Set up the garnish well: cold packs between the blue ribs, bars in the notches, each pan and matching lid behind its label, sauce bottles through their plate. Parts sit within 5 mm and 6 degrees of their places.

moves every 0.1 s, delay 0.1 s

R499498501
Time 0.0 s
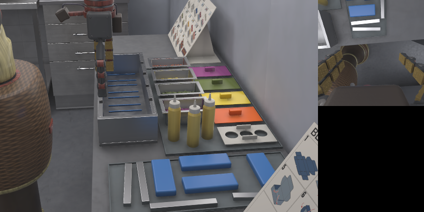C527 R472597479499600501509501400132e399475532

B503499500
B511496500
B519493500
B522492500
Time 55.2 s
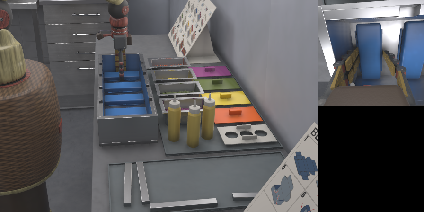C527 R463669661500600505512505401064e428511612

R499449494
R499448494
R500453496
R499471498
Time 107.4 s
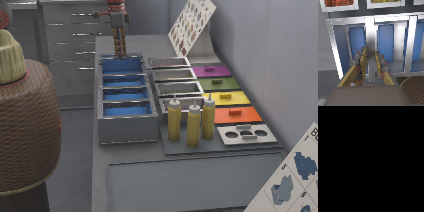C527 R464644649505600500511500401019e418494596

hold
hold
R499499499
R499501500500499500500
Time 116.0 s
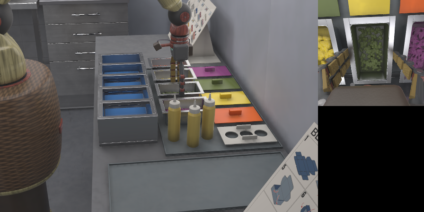C527 R521662611501600500513500401108e455514583

R498453501
R493443504
R486440510
R480445516
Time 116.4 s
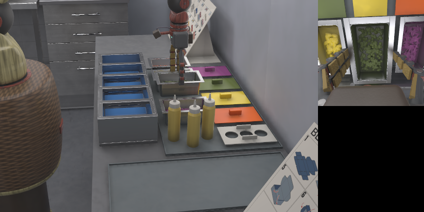C527 R521648612501600500513500401107e449505581

R473454523
R467463530
R460474534
R458482536
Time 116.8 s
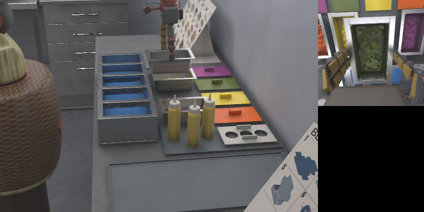C527 R510630621501600500513500401107e436494581

R456488537
R456490538501499501500
R456491538
R456492537
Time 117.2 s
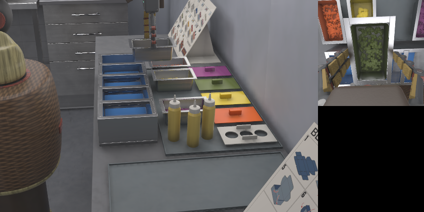C527 R494625636501600499514499401107e426490585

R455494537
R455497538
R458500537
R461505534501499501500
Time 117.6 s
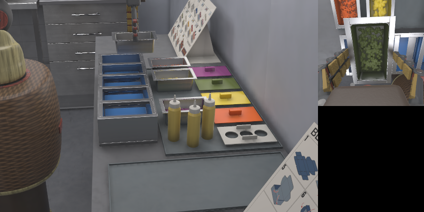C527 R476624651501600499514499401107e418488591

R471511525
R481516515
R492514506
R497510501
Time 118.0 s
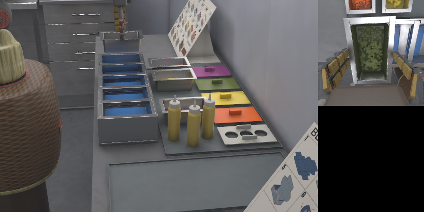C527 R464629661501600500515500401107e415491597

R499505499
R499504498
hold
hold
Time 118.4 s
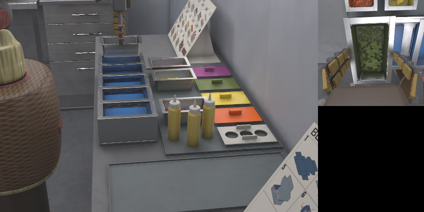C527 R463633662500600500515500401107e416492599

hold
R499497499
hold
R498502499
R498511499500502500500
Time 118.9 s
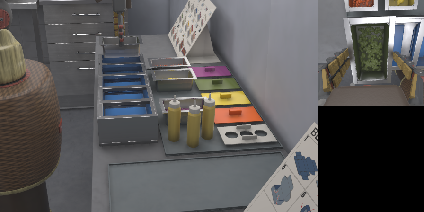C527 R463634662500600500515500401107e416493599

R498521499
R499527499
R499528499
R498527498
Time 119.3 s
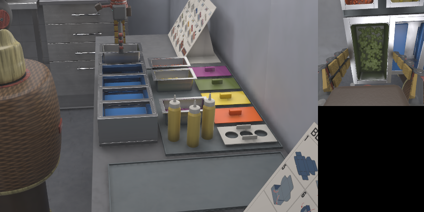C527 R463643662500600500513500401107e419497602

R499520498
R499512498
R499505499
hold
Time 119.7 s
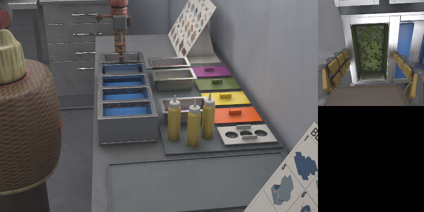C527 R463652662500600500513500401107e421502606

hold
R499499499500500500510
hold
hold
hold
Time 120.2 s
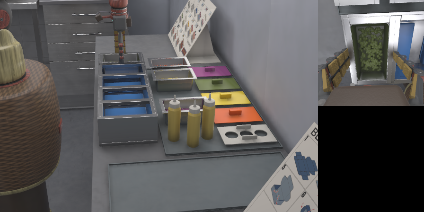C527 R463652662500600500513500401108e422502607

hold
hold
R499496498
R499486498
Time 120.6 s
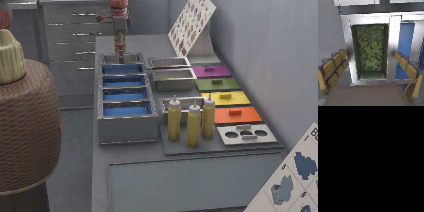C527 R463652662500600500513500401118e422502607

R501475495
R509470485
R518474472
R527482460
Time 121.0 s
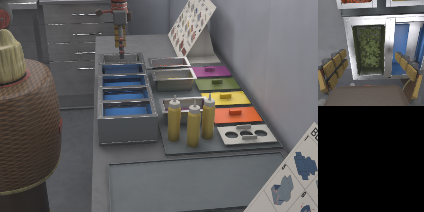C527 R464645660501600500513500401118e420498603

R532488454
R533494450
R533496451
R533499451
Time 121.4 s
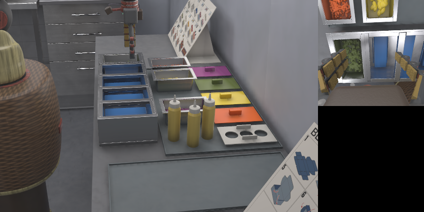C527 R477640643500600500513501401118e424494592

R534500451
R534501450
R534501450
R534502450
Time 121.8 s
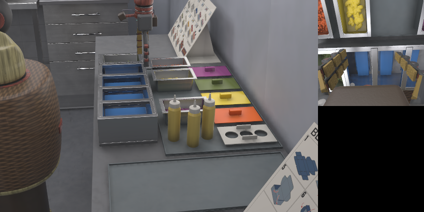C527 R491640624500600501513501401118e430494583

R534502450
R534502450
R534502451
R533503451
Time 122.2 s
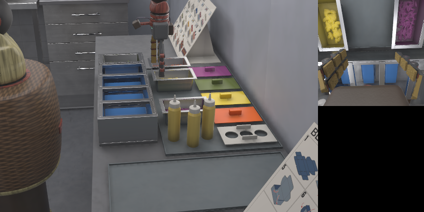C527 R505642605499600501513501401118e438496575

R533505451
R531510454
R527514460
R519517472
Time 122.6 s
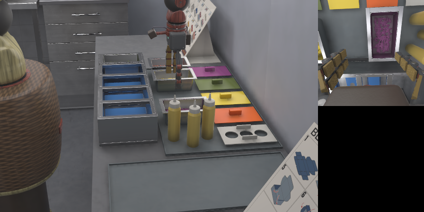C527 R518644586499600501513501401118e446500567

R510516484
R503511493
hold
hold
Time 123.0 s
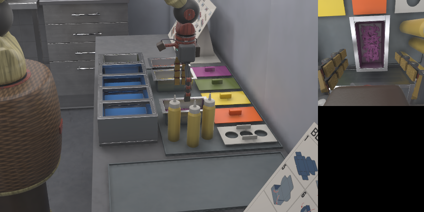C527 R524651578500600501513501401118e452505564

hold
hold
hold
hold
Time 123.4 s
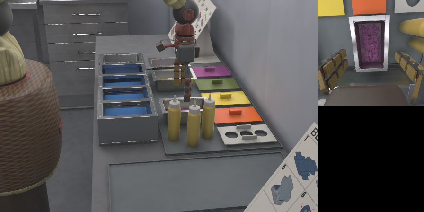C527 R524651578500600500513500401118e452505564

R500499500
hold
hold
hold
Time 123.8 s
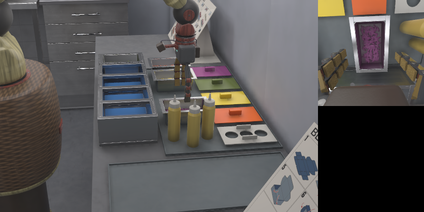C527 R524651578500600500513500401118e453505564

R501506499
R504514500
R504521500
R503521500
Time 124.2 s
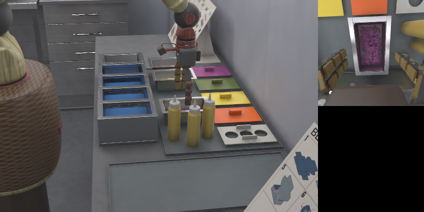C527 R525655578500600500513500401118e455507564

R499518499
R498512499500500499500
R499504499
hold
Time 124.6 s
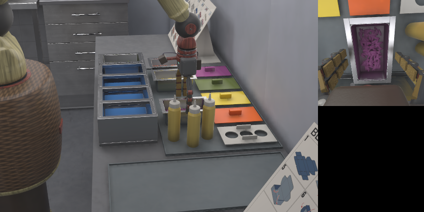C527 R526662579500600500513500401118e458512565

hold
hold
R499499499500500500478
hold
R499498499
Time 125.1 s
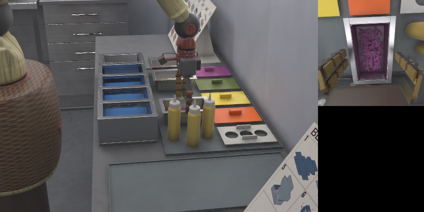C527 R526663579500600500513500401118e458512565

hold
hold
hold
hold
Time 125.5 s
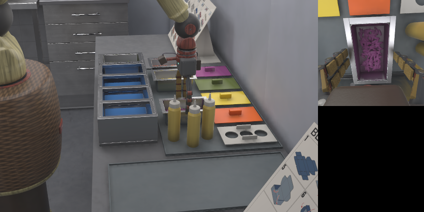C527 R526662579500600500513500401108e458512565

hold
hold
hold
R499487499
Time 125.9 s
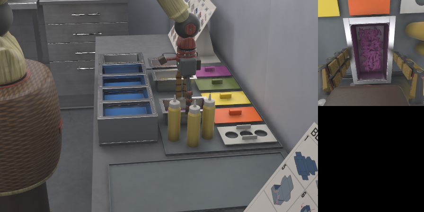C527 R526662579500600500513500401107e458512565

R498473499
R497455500
R493444502
R487441505
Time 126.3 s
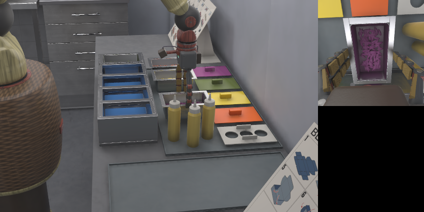C527 R525654579500600500513500401107e454507565

R481445509
R472458514
R464469519
R455481522
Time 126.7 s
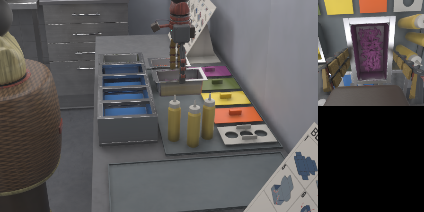C527 R519634582501600500513500401107e441494564

R452486525
R449488526500499501500
R449488526
R449489525501499501500
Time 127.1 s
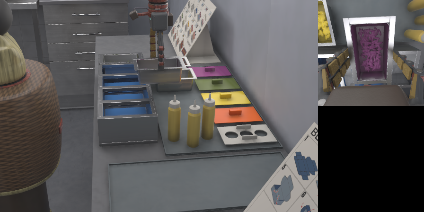C527 R500628592501600499513499401107e427486567

R450492525
R451495525
R455500523
R466507518
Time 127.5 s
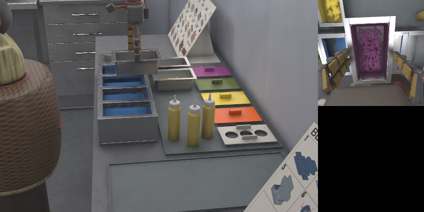C527 R480626602501600499514499401107e414482568

R478513511
R490514504
R497510500
R499506499
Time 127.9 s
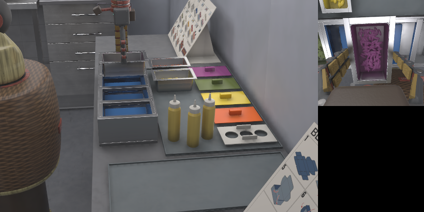C527 R470631608500600500514499401107e411482570

R498504499
R498501499500499499500
hold
hold
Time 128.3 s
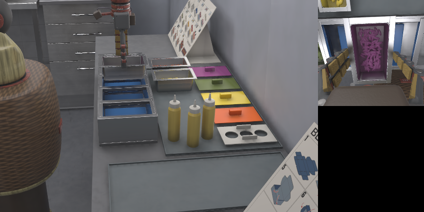C527 R470634608500600500515500401107e413483571

hold
hold
R499507499500501500500
R498517498500502500500
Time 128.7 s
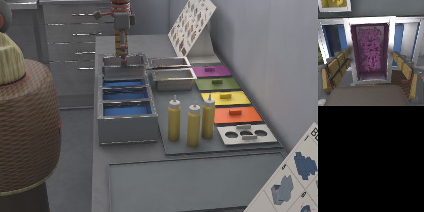C527 R470633608501600500515500401107e413483571

R498527498
R500528499
R499527499
R498523499
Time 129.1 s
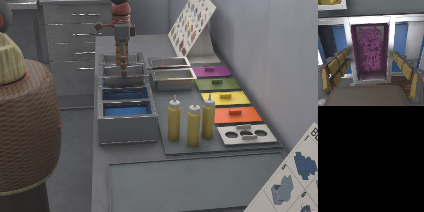C527 R470645608500600499513499401107e419488575

R498516498
R498510498
hold
R499499499
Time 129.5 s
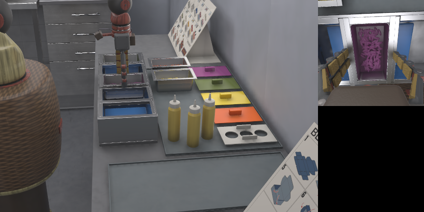C527 R470652607501600500513500401107e424492578

R499499499
hold
hold
R499497499
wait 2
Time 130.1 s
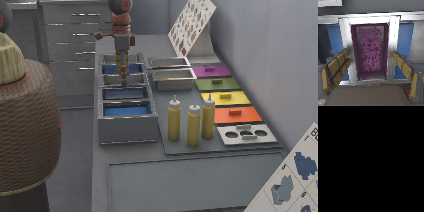C527 R470652607500600500513500401107e424492578

hold
R499499499500500500511
hold
hold
hold
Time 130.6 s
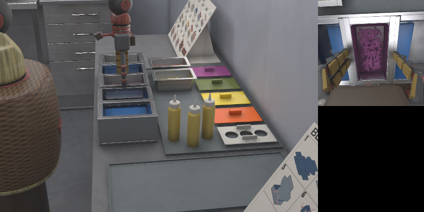C527 R470652607500600500513500401107e424492578

hold
hold
hold
hold
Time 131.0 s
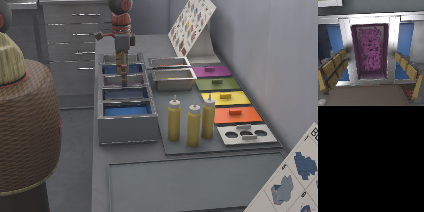C527 R470652608500600500513500401119e424492578

R499494499
R500483499
R503474505
R510471518
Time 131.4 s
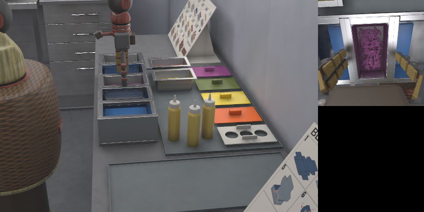C527 R470650607500600500513500401119e423491578

R518476532
R526484543
R529491549
R530496550
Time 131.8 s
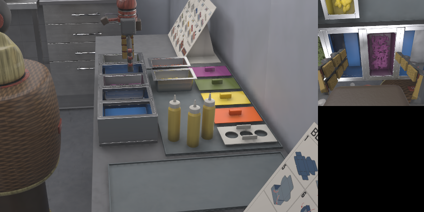C527 R477641619501600499513499401119e422490581

R529498550
R529499549
R529499549
R529501549
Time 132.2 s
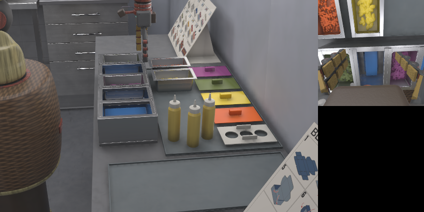C527 R489640640500600499513499401119e430497592

R530503550
R529506550
R528508548
R526512543
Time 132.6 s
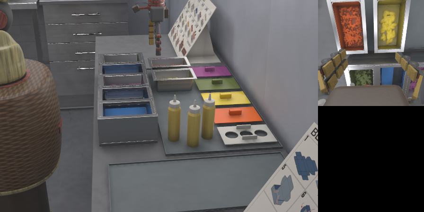C527 R501642661500600499513499401119e439508604

R522515536
R514517523
R507514511
R501507502
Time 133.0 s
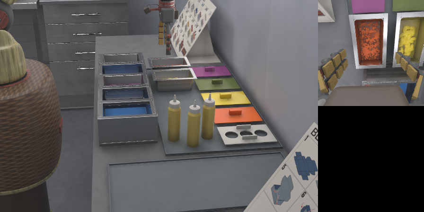C527 R510649676500600498513498401119e446522614

R499500499
hold
R499498499501500500500
hold
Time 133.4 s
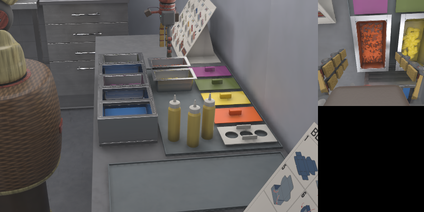C527 R511651677500600499513499401119e446524615

hold
hold
hold
hold
R498497498
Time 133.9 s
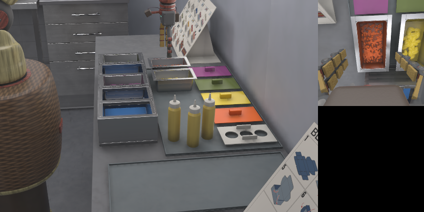C527 R511651677500600500513500401119e446524615

hold
R499497498
hold
hold
R503505498
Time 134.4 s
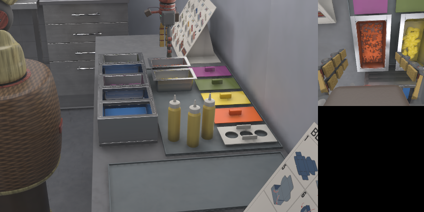C527 R511651677500600500513500401119e446523615

R506513496
R505522496
R503523498
R499519499
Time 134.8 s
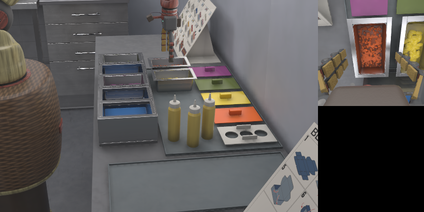C527 R513657676500600500513500401119e449527615

R498512499
R498504499
hold
hold
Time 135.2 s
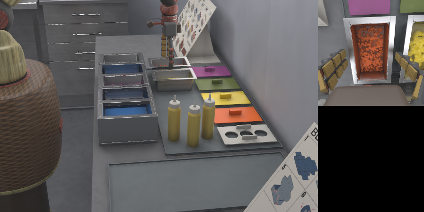C527 R513663676500600500513500401119e450531616

R499498498500500500478
hold
hold
R499498499
hold
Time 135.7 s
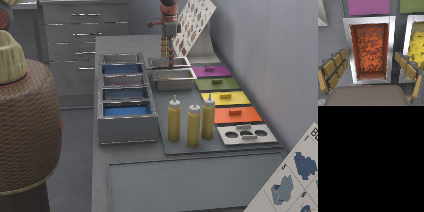C527 R513663676500600500513500401114e450531616

hold
hold
hold
hold
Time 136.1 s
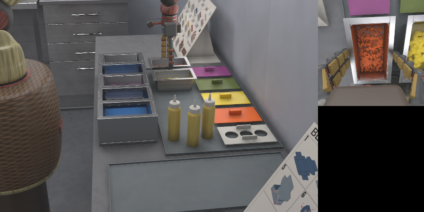C527 R513662676500600500513500401108e450531616

hold
R499486498
R498472498
R498453498
R494442496
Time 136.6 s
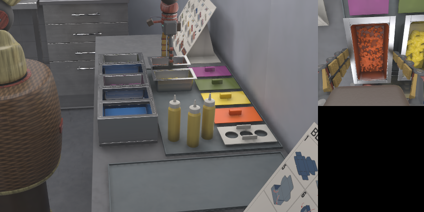C527 R513659676500600500513500401108e449528615

R489439491
R483443486
R476450479
R470458473
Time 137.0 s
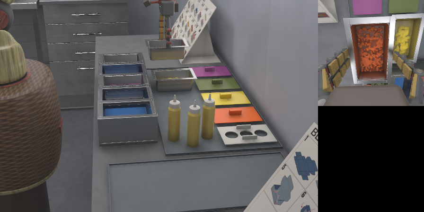C527 R509638673500600500513500401107e442513609

R464468468
R460478464
R457486462
R457492461499499501500
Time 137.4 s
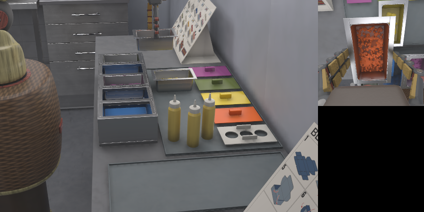C527 R496625661501600501513500401108e430498599

R457495461
R457497462
R458501463
R461506466500499500500
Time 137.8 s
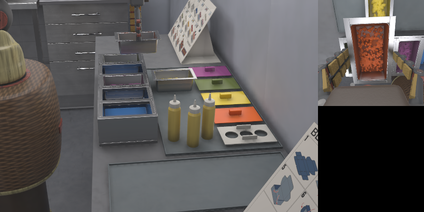C527 R479624646501600500514500401108e419488588

R471512474
R482515484
R493514493
R497511498
